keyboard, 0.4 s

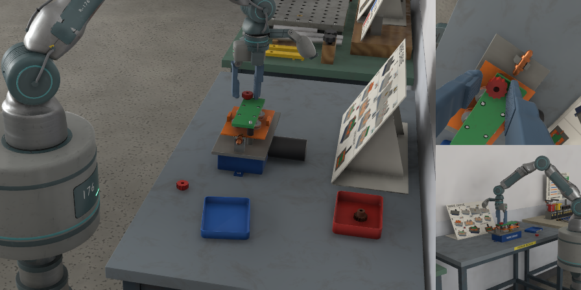R 113 797 1836, 0 100 0, 100 0 8, 40. Base. Camera 941, 1 46 89, 100 -2 0

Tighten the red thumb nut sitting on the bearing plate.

> a9 w12 q51
